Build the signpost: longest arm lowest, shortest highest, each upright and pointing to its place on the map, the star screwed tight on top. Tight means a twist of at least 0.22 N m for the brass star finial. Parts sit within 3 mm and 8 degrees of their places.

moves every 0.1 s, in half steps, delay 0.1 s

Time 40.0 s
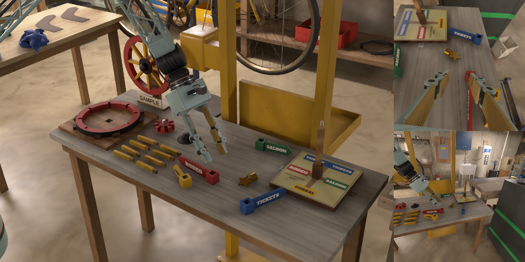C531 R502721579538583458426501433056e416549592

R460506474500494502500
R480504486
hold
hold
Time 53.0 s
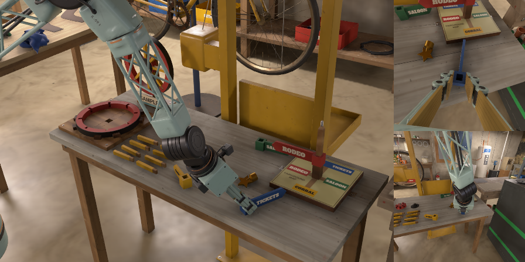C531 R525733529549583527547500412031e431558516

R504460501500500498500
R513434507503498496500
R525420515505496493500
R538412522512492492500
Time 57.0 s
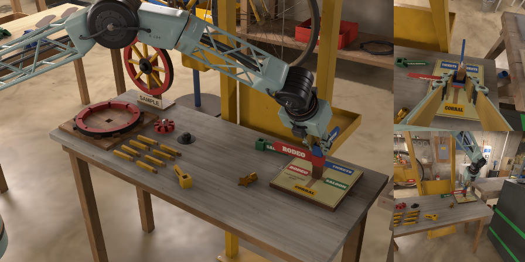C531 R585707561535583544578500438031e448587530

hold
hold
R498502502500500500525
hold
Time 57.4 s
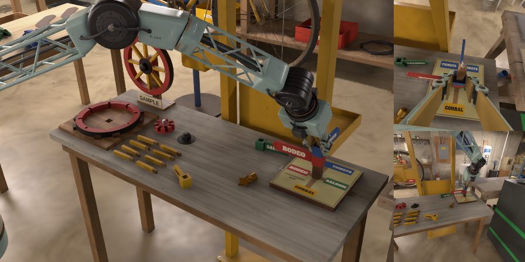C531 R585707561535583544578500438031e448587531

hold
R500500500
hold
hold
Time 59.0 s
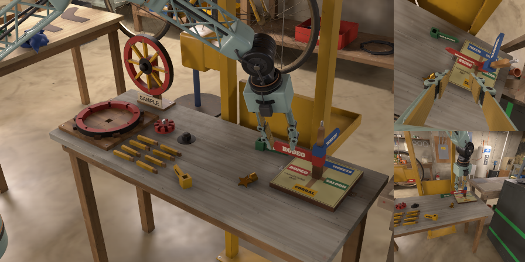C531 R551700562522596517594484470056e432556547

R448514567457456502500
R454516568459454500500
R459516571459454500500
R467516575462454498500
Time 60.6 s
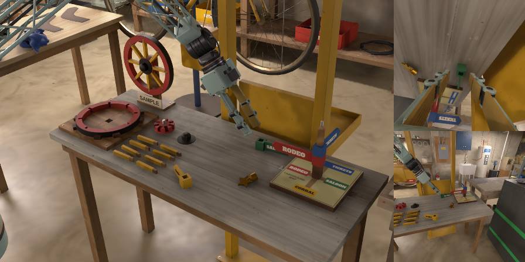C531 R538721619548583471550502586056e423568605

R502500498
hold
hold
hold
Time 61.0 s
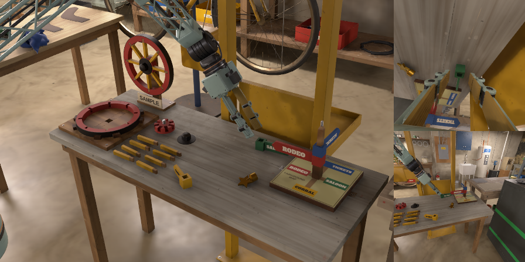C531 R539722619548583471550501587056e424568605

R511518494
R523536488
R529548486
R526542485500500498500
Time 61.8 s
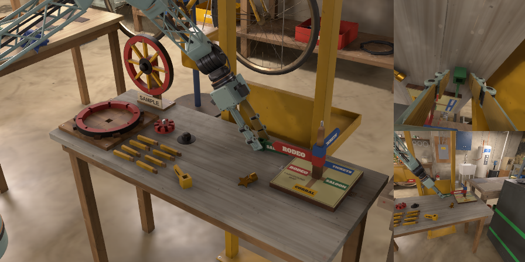C531 R545733615548583471551501586056e430578604

hold
R500498500500500500464
R500500500
hold
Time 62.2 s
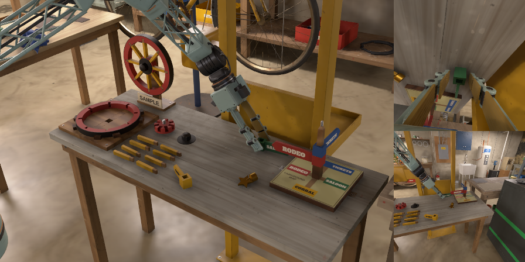C531 R546733615549583471551500586050e430579604

hold
hold
hold
hold
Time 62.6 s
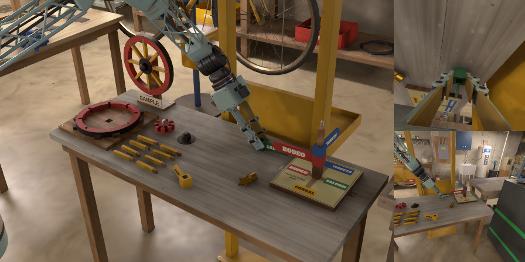C531 R546734615549583471551500586031e430579604

hold
R500482500
R500460498500500498500
R506430491
R511414484500502498500
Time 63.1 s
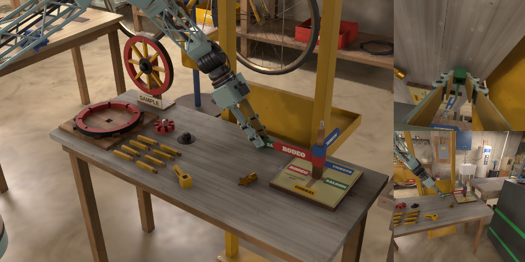C531 R546729615549582471550500586031e429576603

R518406473498504500500
R526402464
R531406457496504501500
R535408456496504501500
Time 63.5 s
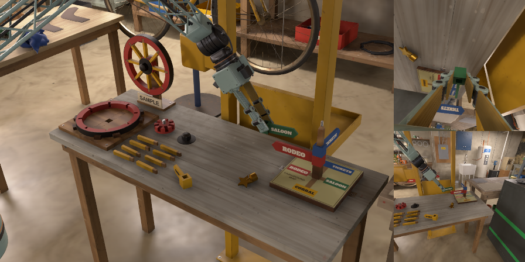C531 R550707608550582470552500586031e425563595

R538414453496506499500
R541416447498506500500
R542420443498506500500
R547428438498506500500
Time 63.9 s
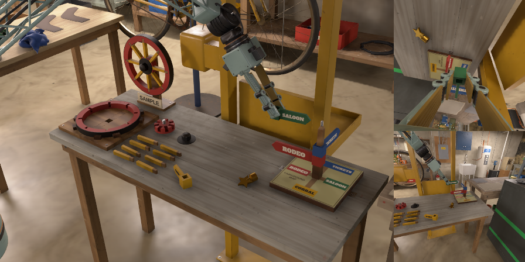C531 R557691599548582468554501584031e424559590

R552434433500506498500
R555440427500506498500
R558452424500504500500
R559466420500504500500
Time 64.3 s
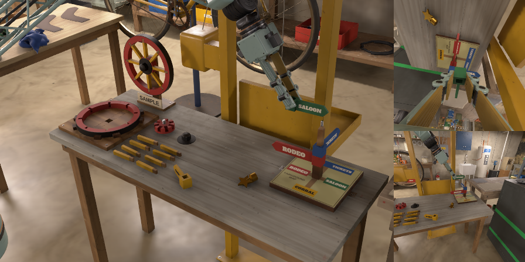C531 R570675583544583466558502581031e429560579

R561482418500506498500
R558494424501506496500
R547502440501504494500
R533504460499502494500
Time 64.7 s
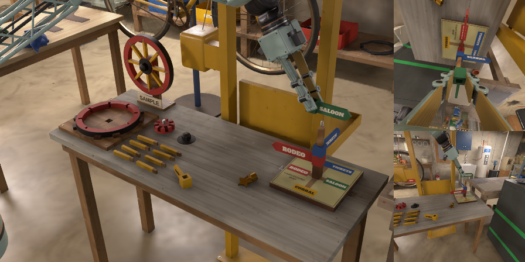C531 R582671567542584466562501579031e436568570

R514502480
hold
hold
R500500502
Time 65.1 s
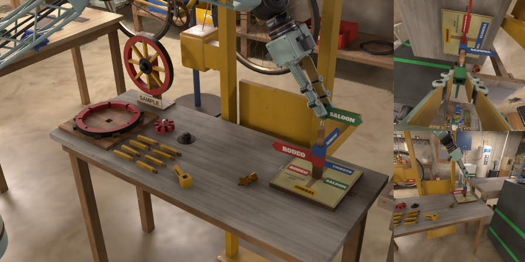C531 R585672563544583466562500578031e437569569

R500504500500502500500
R500514500
R500528502498504498500
R500538502
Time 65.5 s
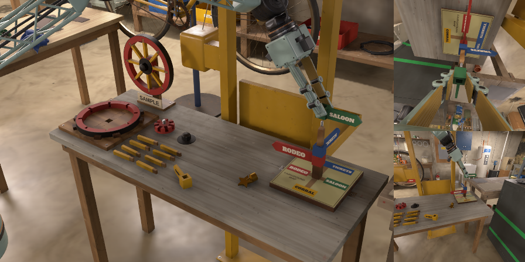C531 R585674563544583465563500578031e437570569

R500542502
R498542500
R500548500
R500554500
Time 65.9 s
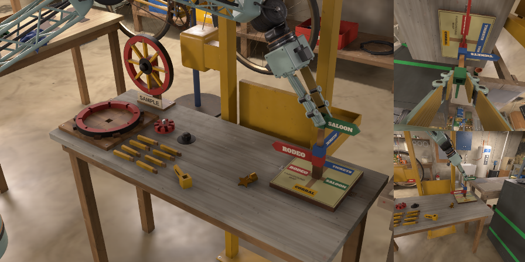C531 R585682563544582464564500577031e439573570

R498560498
R498554500
R498544500
R498530500
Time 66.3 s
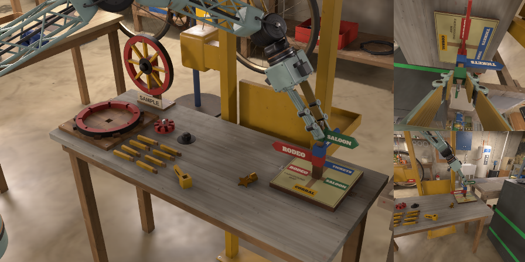C531 R585693563544582464564500577031e441578571

R498524500
hold
R498502500
hold
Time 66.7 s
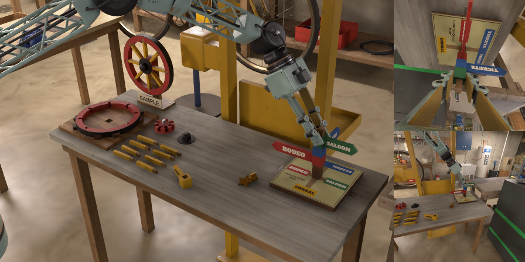C531 R585698563544582463564500577031e442580571

hold
R500500500500500500500
hold
hold
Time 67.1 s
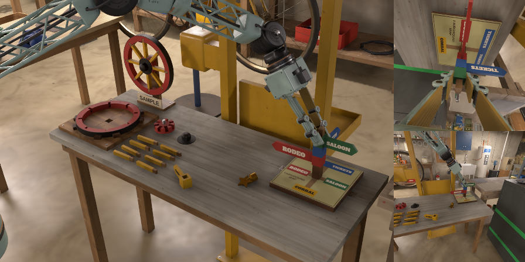C531 R585698563544582463564500577031e442580571

hold
R500500500500500500525
hold
hold
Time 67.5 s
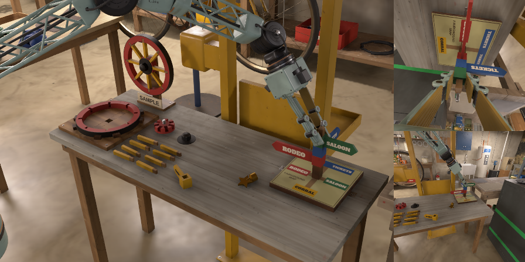C531 R585698563544582464564500577034e442580571

hold
hold
hold
R495496503
R483486513
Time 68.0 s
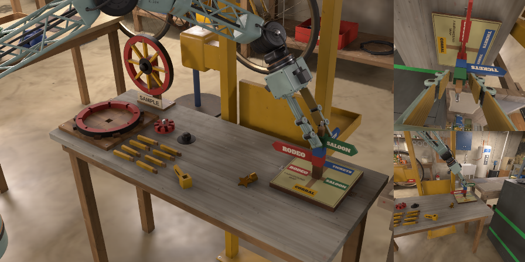C531 R585698563544582464564500577056e442580571

R467474524
R446464534499500504500
R429468537
R409478535501504506500
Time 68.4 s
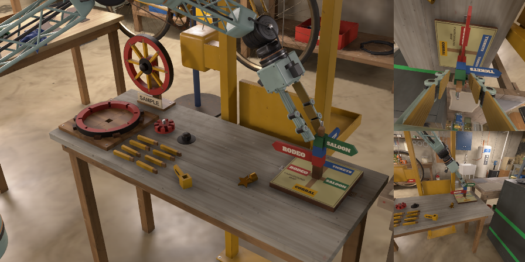C531 R578693568544582464563500577056e437572574

R397492526501510506500
R392506519501516504500
R391512517503518505500
R391516513503518505500
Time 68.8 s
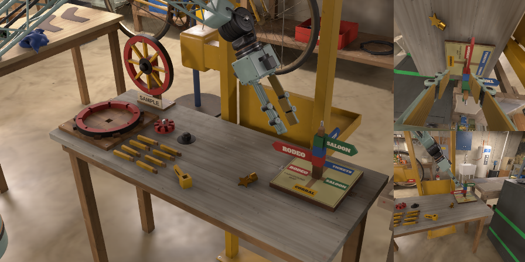C531 R555691574542582462568500573056e424554579

R390518509501518504500
R390524509501518504500
R393526505501518504500
R393526503501518504500
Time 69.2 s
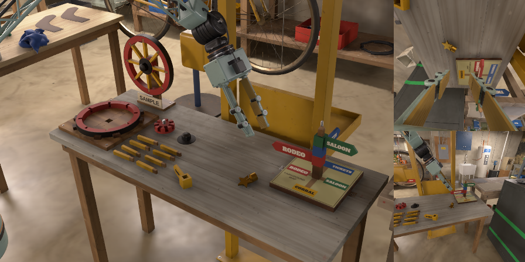C531 R534695576538583459575498566056e418546582

R393528505500516502500
R391532503500516502500
R394534501502516502500
R396536498501516504500
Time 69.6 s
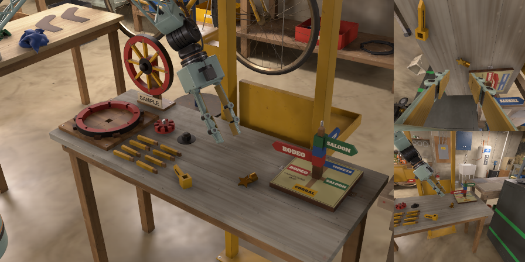C531 R511700578536583456581496558056e410540586

R396538498499516504500
R399544496499516504500
R402548490499514504500
R413554485498512508500
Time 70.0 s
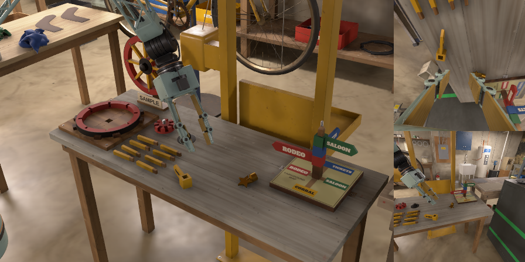C531 R489708577532583453587495550056e406538590

R436556481498510510500
R467550479496508509500
R487538481496506507500
hold
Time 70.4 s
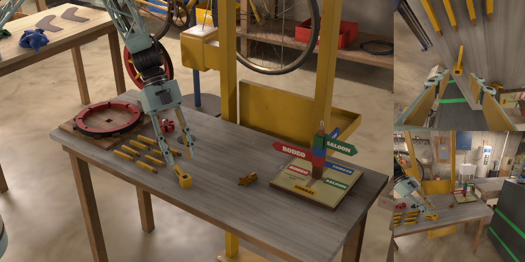C531 R475720573526583450590499544056e410543594

R498504498502502502500
R500500500
hold
hold
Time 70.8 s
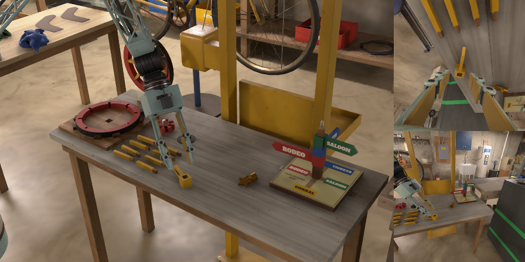C531 R475721572524583450590500543056e410544594

R506518491
R512536482498500500500
R513548474
R511544474
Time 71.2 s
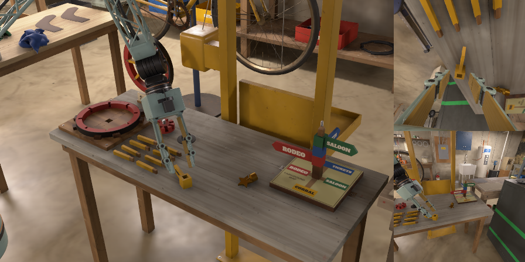C531 R476725570523583449590501543056e413547593

R511534478
R509524485
R502512492
R500504498
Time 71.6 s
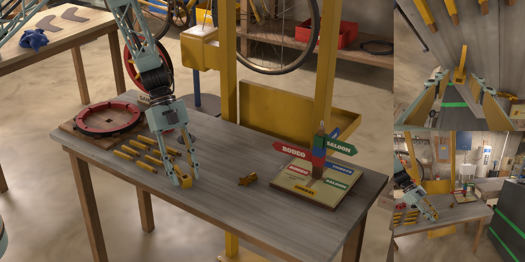C531 R478733566523583449590501543056e419553592

hold
R500498500500500500464
R500500500
hold
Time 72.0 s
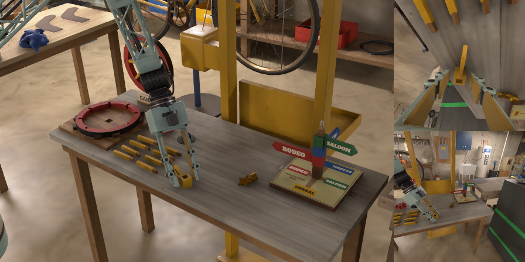C531 R478733565524583449590500543056e419553592

hold
hold
hold
hold
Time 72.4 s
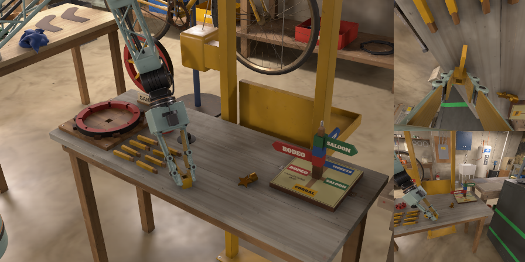C531 R478734565524583449590500543031e419553592

hold
R502480500
R506458499502500498500
R523436498502496500500
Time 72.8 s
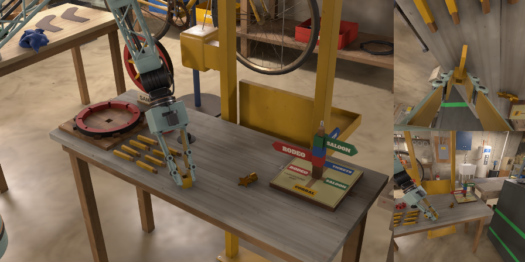C531 R479732565524582449590500543031e419552592

R546426497501490504500
R558430497499486514500
R562440496498480518500
R566452495500476520500
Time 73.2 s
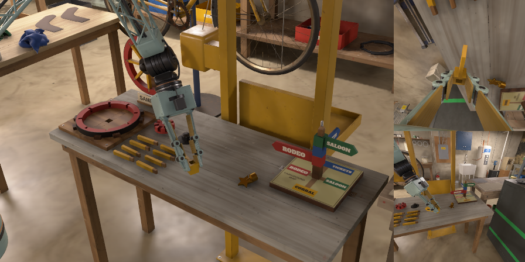C531 R488716565522585452586506550031e413542583

R564454497502472521500
R564456497504472521500
R566458497506470520500
R568460495511468518500
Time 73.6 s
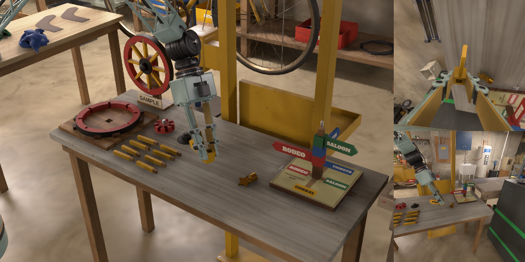C531 R500707564517588456575517564031e414541578

R568462495513464517500
R568462495515462515500
R568464495516462513500
R568464495518462510500
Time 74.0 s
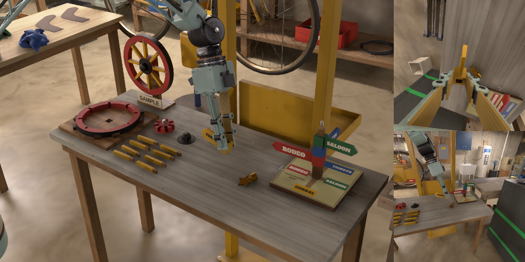C531 R517698564513594470550520584031e418542567

R568466495519460508500
R568466495519456506500
R570470496520454502500
R570470496523454498500
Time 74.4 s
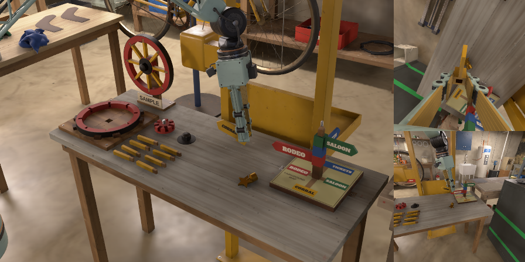C531 R529691563512598484525513596031e421544560

R570470496524454495500
R570470496522452492500
R570472498521450488500
R572472496522448484500
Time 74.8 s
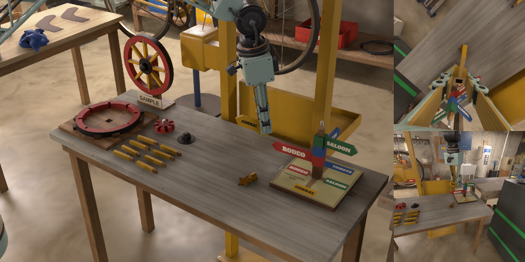C531 R547683562516599506486496599031e427550548

R572472496520448480500
R574474497521448476500
R576478497520448471500
R576476495518450469500
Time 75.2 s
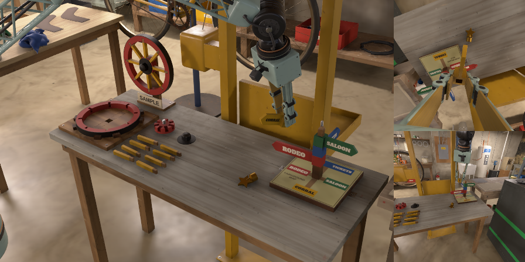C531 R560677562521595524453489587031e432556541

R582480496515456466500
R587484495511466465500
R574492497507480473500
R556500497506492481500
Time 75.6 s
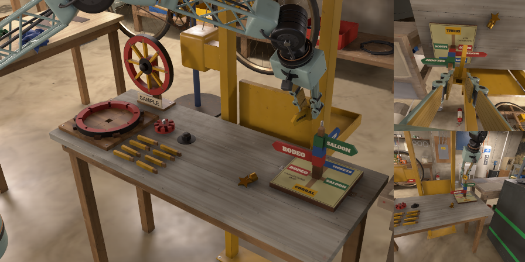C531 R580672561530586542423496564031e440571532

R529504500
R510504500501502494500
hold
hold
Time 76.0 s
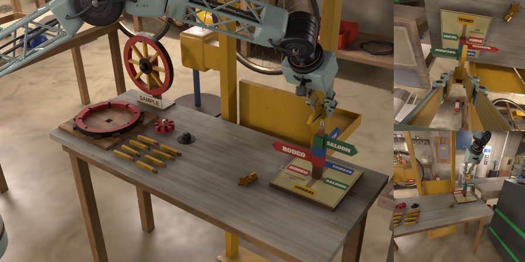C531 R585672561535583544422500563031e441572531

hold
hold
R500514500
R502526502500498500500
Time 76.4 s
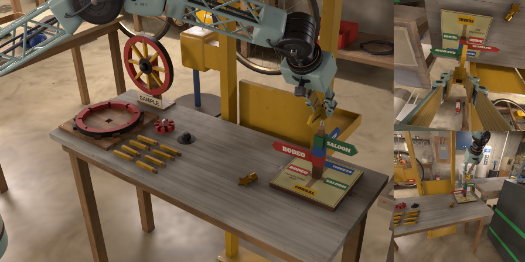C531 R585672561535583544422500563031e441572531

R504536503
R502538502
R500540500
R500540500
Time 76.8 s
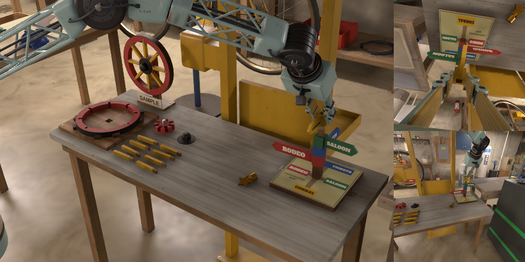C531 R585681561535583544422500562031e443576531

R500538500
R500534500
R500526500
R500520500
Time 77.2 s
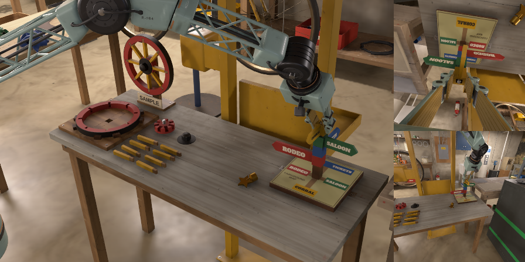C531 R586687561535583544422500562031e444578531

hold
R500504500
R500504500
hold
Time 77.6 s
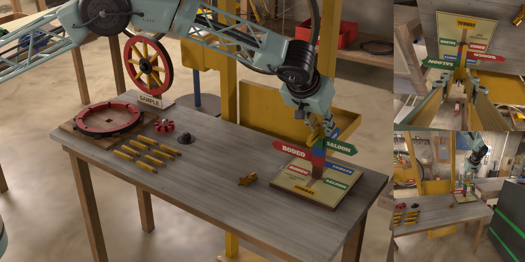C531 R586689561535583544422500562031e445579531

R500500500
hold
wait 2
R500500500500500500525
hold
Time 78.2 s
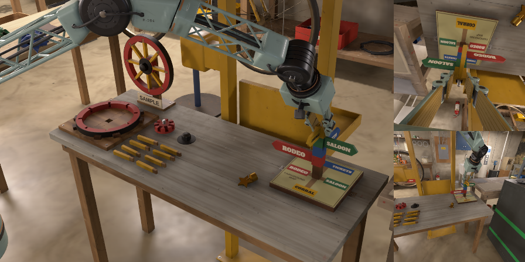C531 R586689561535583544422500562031e445579531

hold
hold
hold
hold
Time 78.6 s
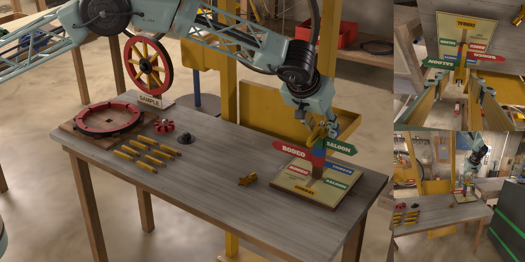C531 R586689561535583544422500562056e445579531

hold
R494494491
R484484478
R469468461
R455456450504502501500
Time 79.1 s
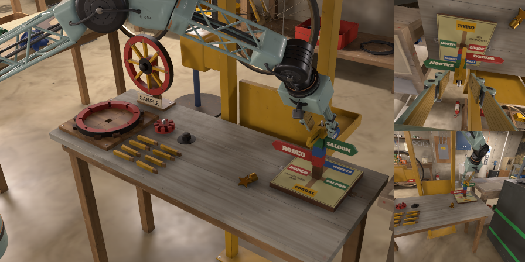C531 R583687558535583544422500562056e444577530

R441448447513506498500
R429452449519508496500
R416468461526510495500
R406484473527512495500
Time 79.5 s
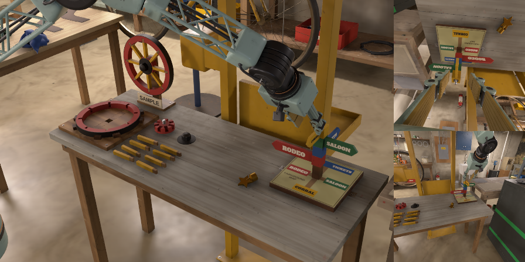C531 R567676546542575551426495567056e430555519

R402506490527514495500
R403524505523516496500
R412544513517518497500
R416554520510520500500
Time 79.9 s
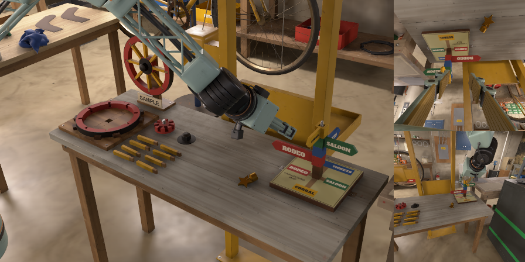C531 R547680546554563556436488576056e420543515

R422564525504520503500
R427572530499518504500
R435578528493518505500
R441584529487516505500
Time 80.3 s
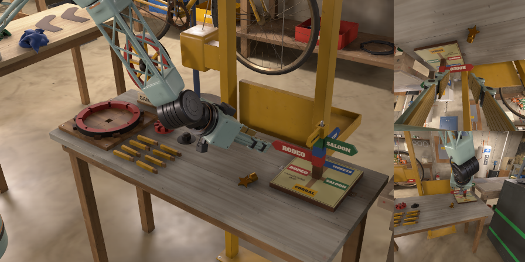C531 R531695551563562547449487585056e419541521

R449586532482514507500
R457590530480514508500
R469592531482510509500
R482588529484506509500
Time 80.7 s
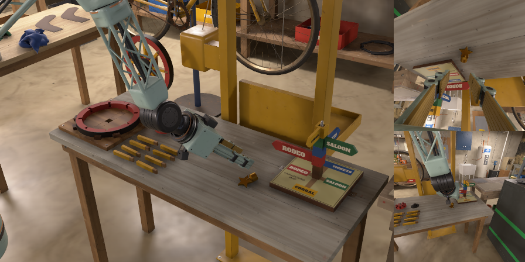C531 R522714557564569533458496590056e424546532

R500570522488504508500
R509548518493500505500
R511522508
R505508503
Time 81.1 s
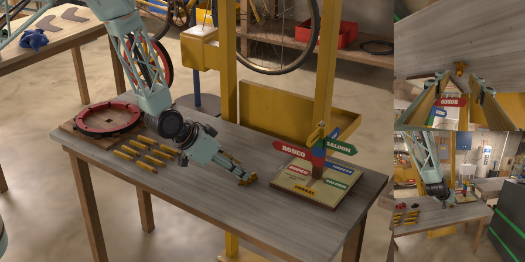C531 R523725561562573529458500591056e429553537

hold
R500500500
hold
R509510504
R520522510500502500500
